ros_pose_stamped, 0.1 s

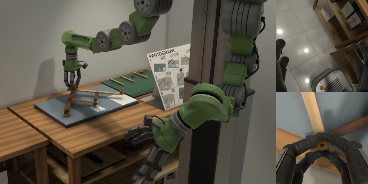R 93 -758 73, 0 0 -100, 90 43 0, 0, tips 18 -4 146, 18 5 146, -18 4 146, -18 -5 146. L 523 192 253, 41 -55 -73, -52 -80 31, 126, tips 18 74 147, 18 -74 147, -18 -74 147, -18 74 147. Base. Camera 1137 838 809, -64 -67 -38, -73 68 2
right_pose: {position: {x: 0.0931, y: -0.7582, z: 0.0726}, orientation: {x: 0.536, y: 0.844, z: -0.001, w: 0.001}}
right_gripper: {position: 0.0000}
right_thumb: {thumb_x: 0.0182, thumb_y: -0.0040, thumb_z: 0.1458}
right_index: {index_x: 0.0184, index_y: 0.0055, index_z: 0.1457}
right_middle: {middle_x: -0.0184, middle_y: 0.0043, middle_z: 0.1465}
right_ring: {ring_x: -0.0184, ring_y: -0.0051, ring_z: 0.1459}
left_pose: {position: {x: 0.5230, y: 0.1921, z: 0.2526}, orientation: {x: 0.906, y: -0.212, z: 0.281, w: 0.237}}
left_gripper: {position: 0.1261}
left_thumb: {thumb_x: 0.0184, thumb_y: 0.0740, thumb_z: 0.1466}
left_index: {index_x: 0.0184, index_y: -0.0741, index_z: 0.1465}
left_middle: {middle_x: -0.0184, middle_y: -0.0741, middle_z: 0.1465}
left_ring: {ring_x: -0.0184, ring_y: 0.0741, ring_z: 0.1465}
base: {forward: 0.0000, left: 0.0000, turn_left: 0.000}

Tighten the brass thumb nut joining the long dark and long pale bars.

right_pose: {position: {x: 0.0933, y: -0.7584, z: 0.0724}, orientation: {x: 0.720, y: 0.694, z: -0.001, w: 0.000}}
right_thumb: {thumb_x: 0.0181, thumb_y: 0.0196, thumb_z: 0.1306}
right_index: {index_x: 0.0184, index_y: -0.0285, index_z: 0.1226}
right_middle: {middle_x: -0.0184, middle_y: -0.0309, middle_z: 0.1210}
right_ring: {ring_x: -0.0184, ring_y: 0.0295, ring_z: 0.1219}
left_pose: {position: {x: 0.5231, y: 0.1922, z: 0.2525}, orientation: {x: 0.906, y: -0.212, z: 0.280, w: 0.237}}
base: {forward: 0.0001, left: 0.0000, turn_left: 0.000}
